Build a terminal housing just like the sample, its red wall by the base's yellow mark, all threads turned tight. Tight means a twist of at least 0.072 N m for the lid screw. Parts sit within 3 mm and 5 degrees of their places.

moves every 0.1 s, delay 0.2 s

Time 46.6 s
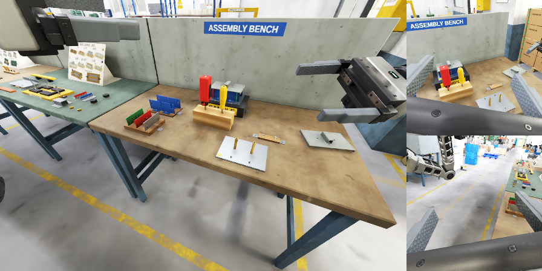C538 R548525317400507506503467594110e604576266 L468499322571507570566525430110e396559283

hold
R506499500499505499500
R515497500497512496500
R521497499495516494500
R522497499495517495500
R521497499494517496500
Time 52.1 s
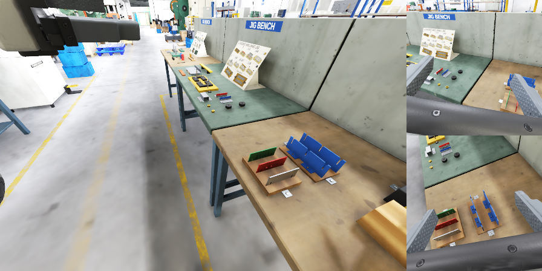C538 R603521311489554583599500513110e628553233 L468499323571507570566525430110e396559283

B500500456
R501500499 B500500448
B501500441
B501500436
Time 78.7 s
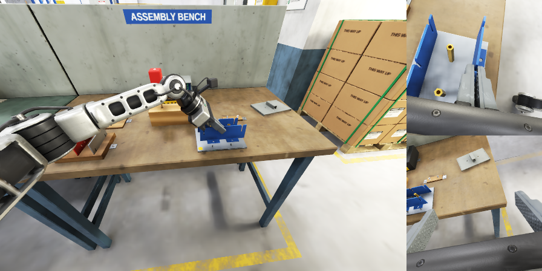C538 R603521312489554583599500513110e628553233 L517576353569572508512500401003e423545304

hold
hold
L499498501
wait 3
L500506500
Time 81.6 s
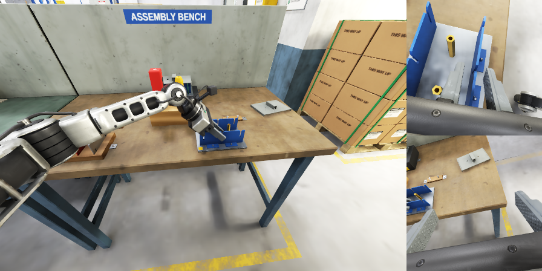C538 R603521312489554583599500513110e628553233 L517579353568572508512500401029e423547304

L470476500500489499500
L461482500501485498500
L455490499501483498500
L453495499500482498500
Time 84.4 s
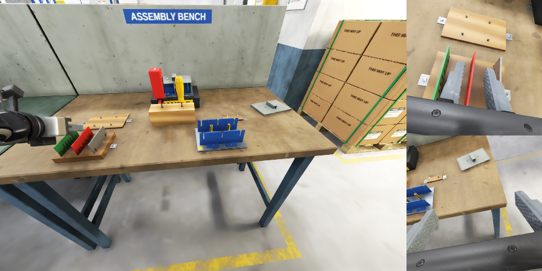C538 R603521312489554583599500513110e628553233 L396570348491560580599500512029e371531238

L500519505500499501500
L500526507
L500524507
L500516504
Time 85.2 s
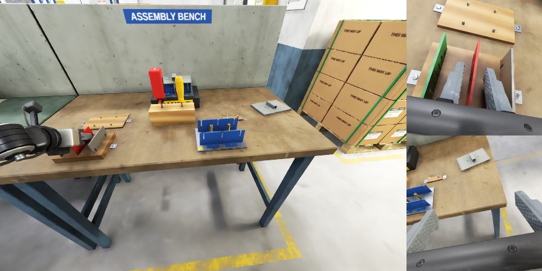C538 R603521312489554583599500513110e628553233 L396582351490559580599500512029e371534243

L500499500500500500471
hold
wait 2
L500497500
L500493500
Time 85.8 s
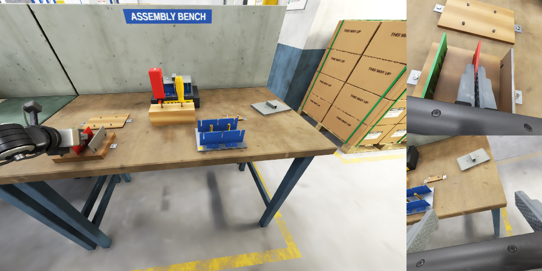C538 R603521312489554583599500513110e628553233 L396581351490559580599500512003e371534243

L500487500
L500484500
L506477501
L517469502
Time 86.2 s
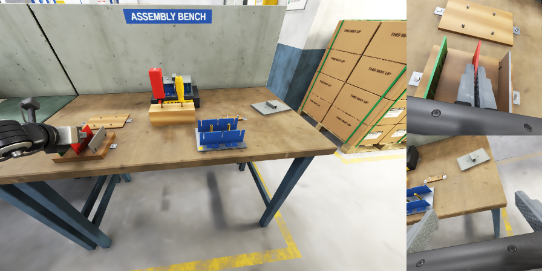C538 R603521312489554583599500513110e628553233 L396578350490560580599500512003e371533242

L529467504
L538471505
L545480505e507504533
L549490506e510503539
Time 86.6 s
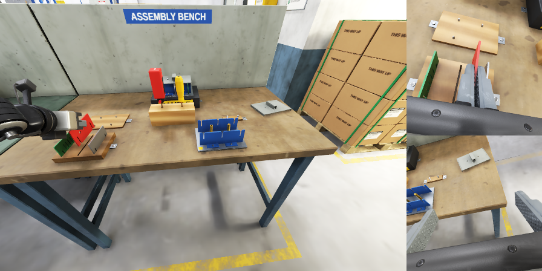C538 R603521312489554583599500513110e628553233 L405565352490560580599500512003e372534249

L551496507
L552498507
L552498506
L551499506
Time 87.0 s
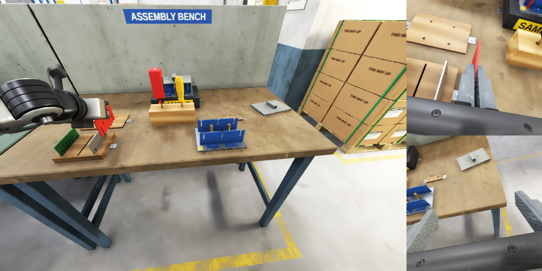C538 R603521312489554583599500513110e628552233 L427561355490560580599501512003e379537267

L551500506
L552501506e534502540
L552502506
L552501506
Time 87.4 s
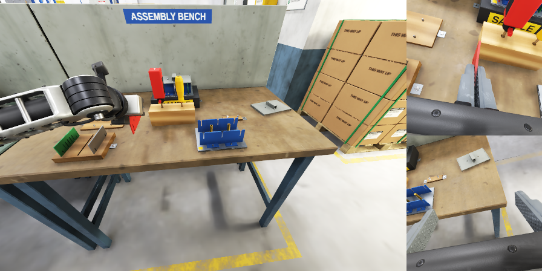C538 R603521312489554583599500513110e628552233 L450560357490560580599500513003e393539287

L552502506
L552502506
L551503505
L551504505501501499500e544492518
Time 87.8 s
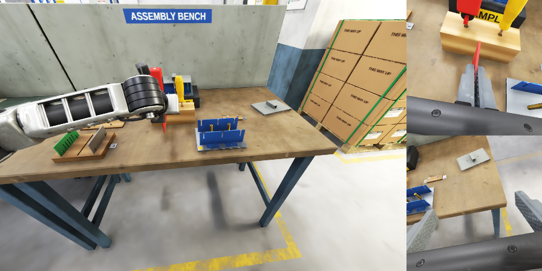C538 R603520312489554583599500513110e628552233 L473561360490560580599501513003e412540301

L547504505e541487514
L539504504e537489510
L526503503e526492506
L511501501
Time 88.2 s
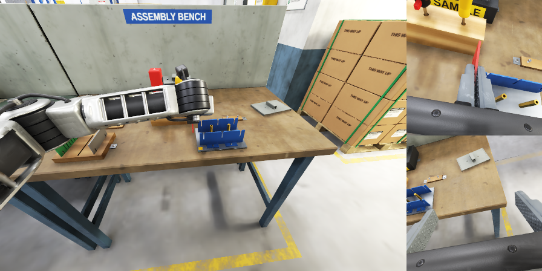C538 R603521312489554583599500513110e628553233 L496564363490559580599500512003e430537307

hold
L499499500
hold
L500502500
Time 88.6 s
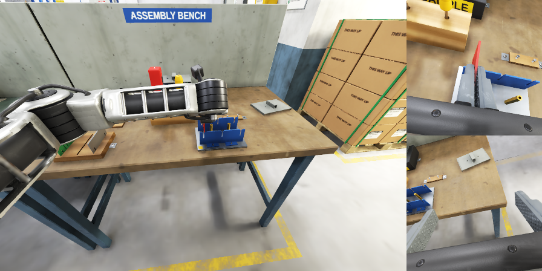C538 R603520312489554583599500513110e628552233 L499563363491559580599500512003e433535308

L499507500499499500500
L499514501
L500521501
L500522500
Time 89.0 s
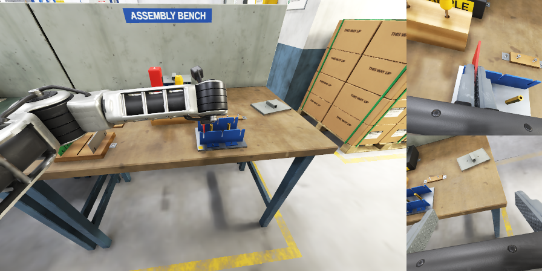C538 R603520312489554583599500513110e628552233 L499565364490560580599500513003e433537308

L500517499
L500515499
L500516500
L500515500
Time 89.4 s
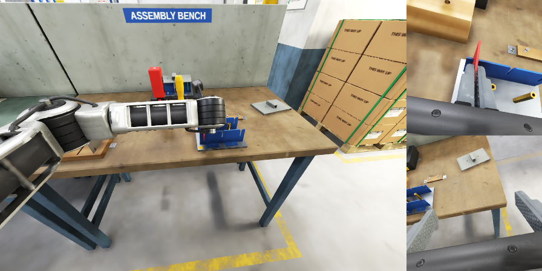C538 R603520312489554583599500513110e628552233 L499574364490560580599500513003e433541308

L500511500
L500506500
L500502500
hold
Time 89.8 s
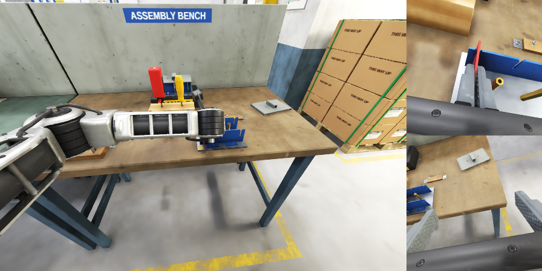C538 R603520312489554583599500513110e628552233 L499580364490559580599500513003e433544307

hold
L500502500500500500526
hold
hold
hold
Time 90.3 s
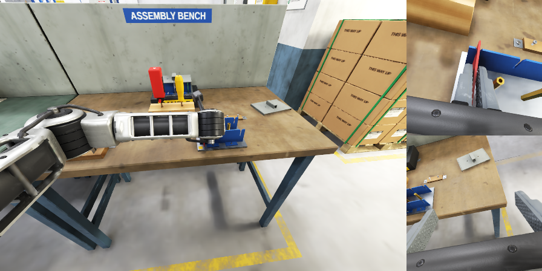C538 R603520312489554583599500513110e628552233 L499580364490560580599500513029e433544307

L500496500
L500490500
L500482500
L499477500
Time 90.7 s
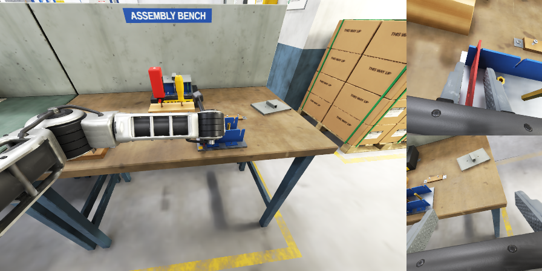C538 R603520312489554583599500513110e628552233 L499579364490559580599500513029e433543307

L492473499
L479471496
L465475495
L456487494
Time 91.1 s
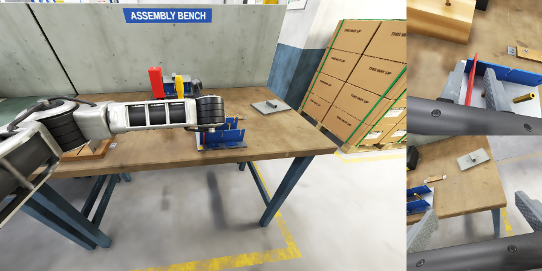C538 R603520312489554583599500513110e628552233 L494566363490559580599500513029e429538307

L452496493e455496483
L451500492e455496479
L451501492
L451503493
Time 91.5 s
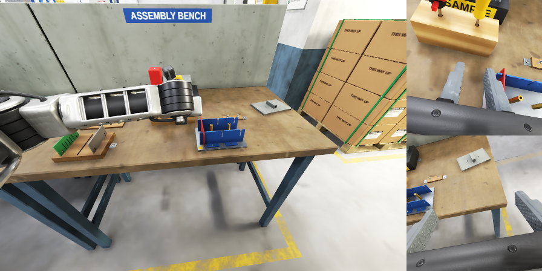C538 R603521312489554583599500513110e628553233 L474564360490559580599500513029e409536300

L451503493
L451503493
L451503493
L451504493
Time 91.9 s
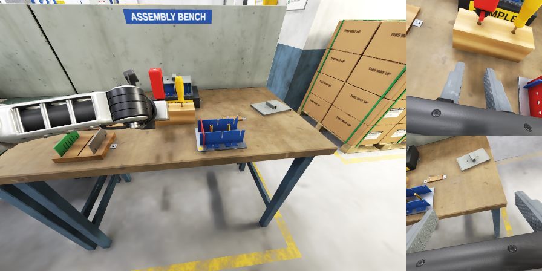C538 R603521312489554583599500513110e628553233 L455565357490559580599500513029e391537285

L451505492e470495456
L451505492e474493455
L452506493
L453507493
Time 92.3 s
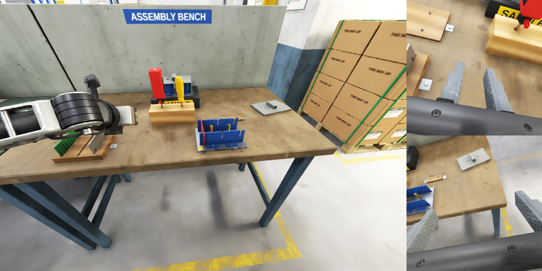C538 R603521312489554583599500513110e628553233 L433567353490559580599500513029e378535266

L456506494
L463505494
L475504496
hold
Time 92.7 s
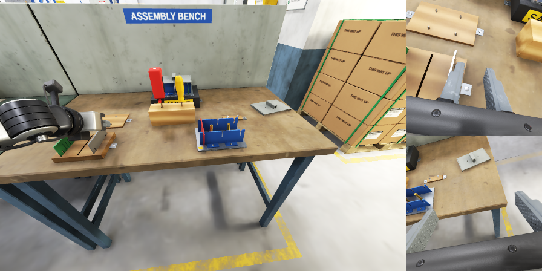C538 R603520312489554583599500513110e628552233 L413569350490559580599500513029e372534249

L498501500
hold
hold
L500513504501501501500
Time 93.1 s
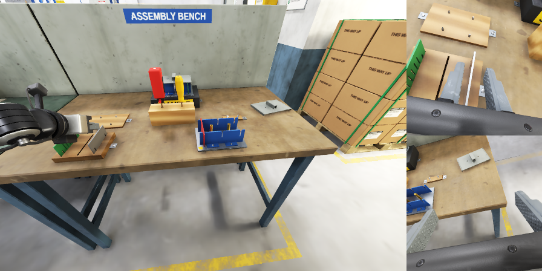C538 R603520312489554583599500513110e628552233 L408570349490559580599500513029e372533247

L500525507
L499526507500500500500
L499520505
L500512503
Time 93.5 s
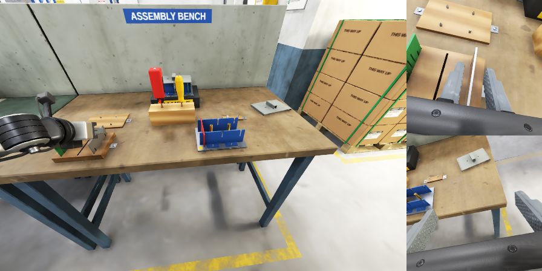C538 R603520312489554583599500513110e628552233 L408578352490559580599500512029e372535249

hold
hold
hold
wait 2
L500499500
